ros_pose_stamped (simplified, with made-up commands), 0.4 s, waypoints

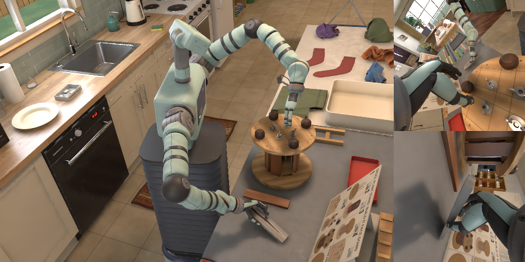R 369 -356 54, 64 -31 -70, 53 84 11, 31, tips 15 17 104, 20 69 105, 4 52 102. L 463 -48 327, 0 0 -100, 18 98 0, 56, tips 13 -5 104, 18 -74 105, 3 -74 105. Base. Camera 414 -1307 1234, -21 77 -60, 98 19 -11
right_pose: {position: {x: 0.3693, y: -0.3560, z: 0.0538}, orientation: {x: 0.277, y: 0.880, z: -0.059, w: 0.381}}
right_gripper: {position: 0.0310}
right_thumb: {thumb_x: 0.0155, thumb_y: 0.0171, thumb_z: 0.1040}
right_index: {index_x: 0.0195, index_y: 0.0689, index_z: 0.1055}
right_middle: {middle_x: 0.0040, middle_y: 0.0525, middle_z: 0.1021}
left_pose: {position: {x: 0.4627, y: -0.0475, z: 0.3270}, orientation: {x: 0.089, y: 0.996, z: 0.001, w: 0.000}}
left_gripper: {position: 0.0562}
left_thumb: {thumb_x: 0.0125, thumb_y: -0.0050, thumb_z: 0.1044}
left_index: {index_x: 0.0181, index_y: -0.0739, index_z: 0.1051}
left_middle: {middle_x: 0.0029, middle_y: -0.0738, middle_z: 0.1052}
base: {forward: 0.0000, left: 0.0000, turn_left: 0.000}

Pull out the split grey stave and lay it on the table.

right_pose: {position: {x: 0.3638, y: -0.3528, z: 0.0321}, orientation: {x: 0.279, y: 0.880, z: -0.059, w: 0.379}}
right_gripper: {position: 0.0160}
right_thumb: {thumb_x: 0.0192, thumb_y: 0.0490, thumb_z: 0.0921}
right_index: {index_x: 0.0171, index_y: 0.0369, index_z: 0.0963}
right_middle: {middle_x: 0.0040, middle_y: 0.0526, middle_z: 0.1022}
left_pose: {position: {x: 0.4625, y: -0.0474, z: 0.3271}, orientation: {x: 0.089, y: 0.996, z: 0.001, w: 0.000}}
left_gripper: {position: 0.0564}
left_thumb: {thumb_x: 0.0126, thumb_y: -0.0042, thumb_z: 0.1043}
left_index: {index_x: 0.0181, index_y: -0.0740, index_z: 0.1051}
left_middle: {middle_x: 0.0029, middle_y: -0.0740, middle_z: 0.1052}
